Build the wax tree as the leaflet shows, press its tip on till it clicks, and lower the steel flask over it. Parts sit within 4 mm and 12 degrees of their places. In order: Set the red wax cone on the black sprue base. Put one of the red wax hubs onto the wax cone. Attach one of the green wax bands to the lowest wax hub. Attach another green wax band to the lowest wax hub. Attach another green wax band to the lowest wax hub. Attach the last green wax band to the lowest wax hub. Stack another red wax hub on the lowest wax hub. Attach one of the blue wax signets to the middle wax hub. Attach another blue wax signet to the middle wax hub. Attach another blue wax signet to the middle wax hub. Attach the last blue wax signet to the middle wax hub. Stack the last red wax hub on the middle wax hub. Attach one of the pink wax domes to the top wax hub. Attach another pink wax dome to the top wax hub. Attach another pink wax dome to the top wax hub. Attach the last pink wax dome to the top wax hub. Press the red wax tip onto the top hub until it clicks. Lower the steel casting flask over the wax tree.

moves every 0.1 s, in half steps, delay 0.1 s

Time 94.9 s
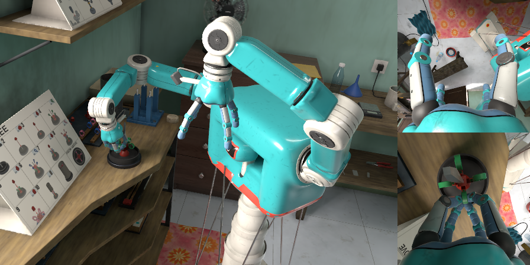C530 R439699551520592534522529407001t500494623i510500623m500509624r493500623e450639601 L512606438500600500449500586126t500573623i573500623m500427623r427500623e574588423

Rt500497500i503500500m500502500r498500500
Rt500496500i504500500m500503499r496500500
Rt500493500i507500500m500507499r493500500
Rt500489500i514500500m500511499r489500500
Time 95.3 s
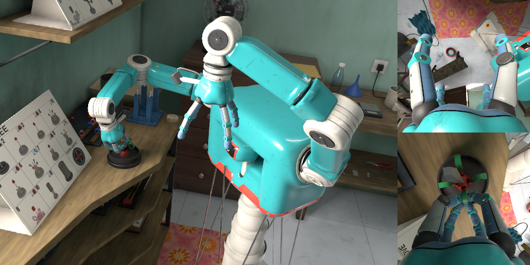C530 R439699551520592534522529407007t500490623i513500623m500511624r490500623e450639601 L512606438500600500449500586126t500573623i573500623m500427623r427500623e574588423

Rt500490500i514500500m500509500r490500500
Ri506500500
Ri499500500m500502500
hold
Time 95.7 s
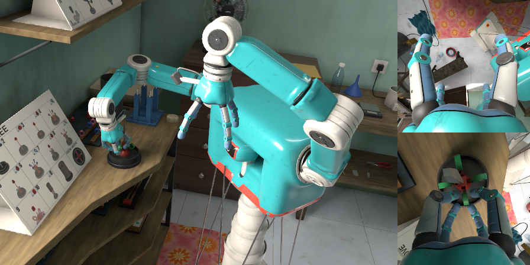C530 R439699551520592534522529407027t500480623i524500623m500520623r480500623e450639601 L512606438500600500449500586126t500573623i573500623m500427623r427500623e574588423

hold
R500486497t500495500i503500500m500505500r495500500
R496474495
R487464500500508503500
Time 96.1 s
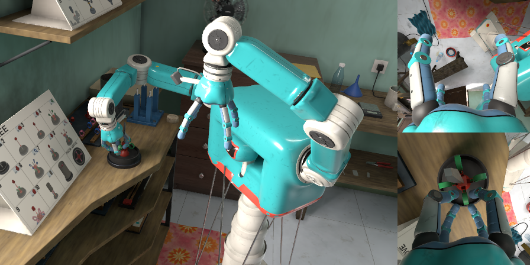C530 R439698550520592534522529407032t500477623i523500623m500522623r477500623e450638600 L512606438500600500449500586126t500573623i573500623m500427623r427500623e574588423

R475460514501518508500
R457458538504532515500
R444460561504542518500
R438470579503548522500
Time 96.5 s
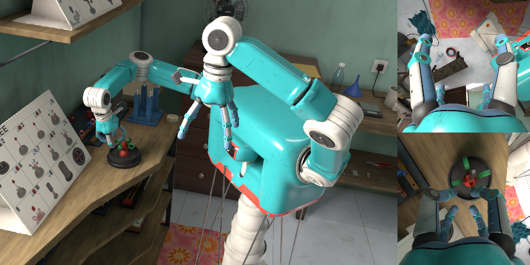C530 R431689556518593532503532405037t500475623i525500623m500525623r475500623e452634606 L512606438500600500449500586126t500573623i573500623m500427623r427500623e574588423

R436482589502552524500
R442498594499548522500
R448510599497544520500e529496564
R453516602497544520500e530494560
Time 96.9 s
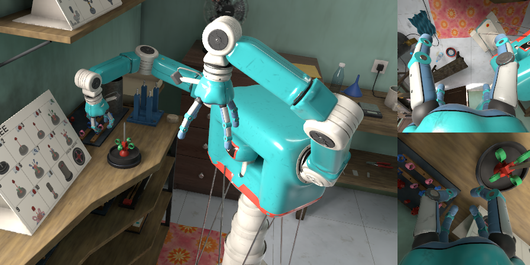C530 R418687575514596526463529412037t500475623i525500623m500525623r475500623e457633619 L512606438500600500449500586126t500573623i573500623m500427623r427500623e574588423

R453516602496544519500
R453514602494546518500
R453512602494548518500
R452510601494546518500
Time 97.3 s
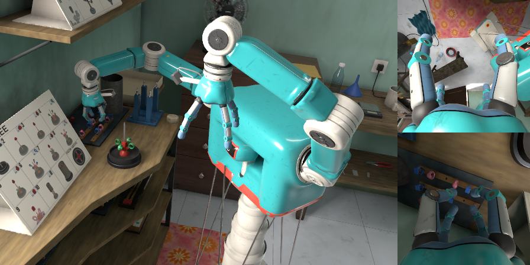C530 R408691595509598520435521427037t500475623i525500623m500525623r475500623e461633627 L512606438500600500449500586126t500573623i573500623m500427623r427500623e574588423

R453512602494546515500
R453512602492546514500
R453510602491546516500
R454508601492546514500
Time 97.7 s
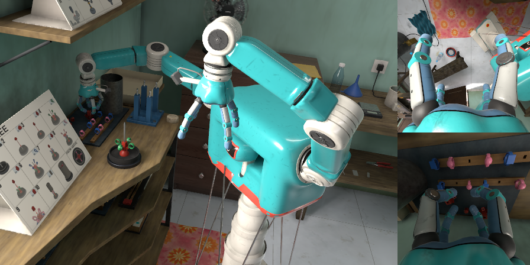C530 R396694620502599512409507458037t500475623i525500623m500525623r475500623e465636633 L512606438500600500449500586126t500573623i573500623m500427623r427500623e574588423

R457510598492546511500
R462512584493538510500
R470510567494530508500
R480510543495520506500
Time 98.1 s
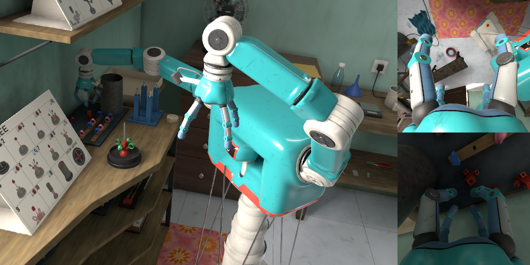C530 R388697638497600506401498486037t500475623i525500623m500525623r475500623e461640630 L512606438500600500449500586126t500573623i573500623m500427623r427500623e574588423

R491510526499512504500
R496504512
R500500503
hold
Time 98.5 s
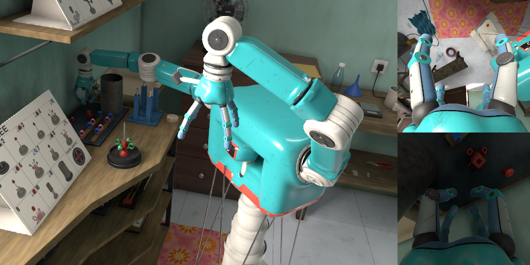C530 R385699644495600505400495496037t500475623i525500623m500525623r475500623e458644625 L512606438500600500449500586126t500573623i573500623m500427623r427500623e574588423

hold
hold
hold
hold
R504484498
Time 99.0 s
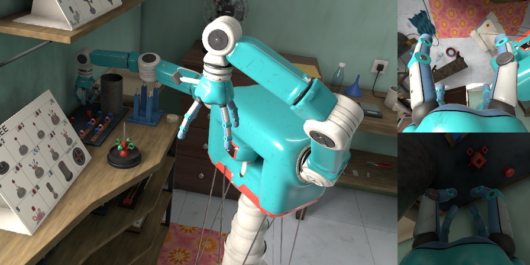C530 R385699645495600505400495496037t500475623i525500623m500525623r475500623e458644625 L512606438500600500449500586126t500573623i573500623m500427623r427500623e574588423

R507472490498498499500
R517462470497494498500e518466523
R526464452495490496500e526458532
R534490445495490494500
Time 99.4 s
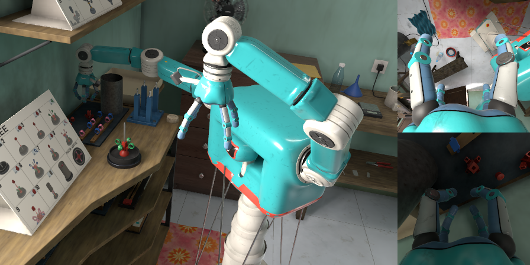C530 R387694640496600504400496493037t500475623i525500623m500525623r475500623e460640628 L512606438500600500449500586126t500573623i573500623m500427623r427500623e574588423

R531520446495490494500
R519530464
R509526484497496498500
R505514494
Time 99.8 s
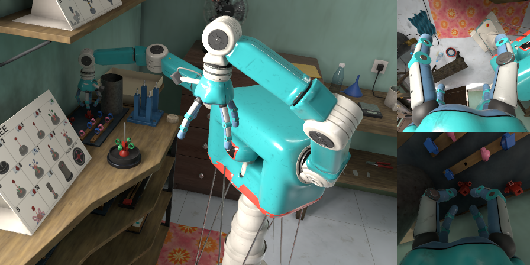C530 R393698630500600500401500487037t500475623i525500623m500525623r475500623e465637634 L512606438500600500449500586126t500573623i573500623m500427623r427500623e574588423

hold
hold
hold
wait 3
R502508501t500504501i496500501m500495500r505500500
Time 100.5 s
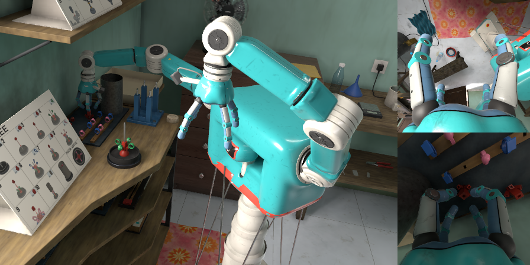C530 R393699630500600500401500487037t500475623i525500623m500525623r475500623e465638634 L512606438500600500449500586126t500573623i573500623m500427623r427500623e574588423

R500520503500502500500
R502524501t500505500i495500500m500495500r505500500
R500520500t500506500i494500500m500494500r506500500
R502512501t500506500i494500500m500494500r506500500
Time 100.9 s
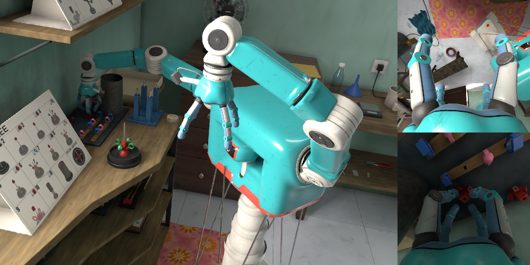C530 R393703630500600500401500487028t500479623i521500623m500521623r479500623e464639633 L512606438500600500449500586126t500573623i573500623m500427623r427500623e574588423

Rt500506500i494500500m500494500r506500500
Rt500506500i494500500m500494500r506500500
Rt500506500i494500500m500494500r506500500
Rt500506500i494500500m500494500r506500500
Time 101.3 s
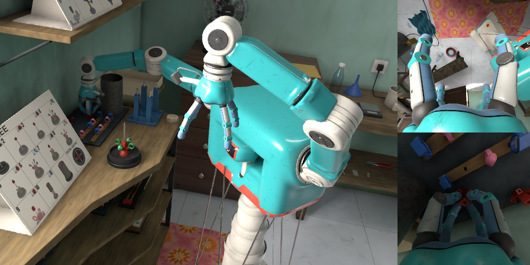C530 R393705630500600500401500487014t500487624i515500624m500514624r486500624e464640633 L512606438500600500449500586126t500573623i573500623m500427623r427500623e574588423

Rt500501499i498500499m500499499r506500499
Rt500504498i494500497m500494497r505500498
Rt500507496i489500494m500489494r509500495
Ri490500495m500490495r508500495
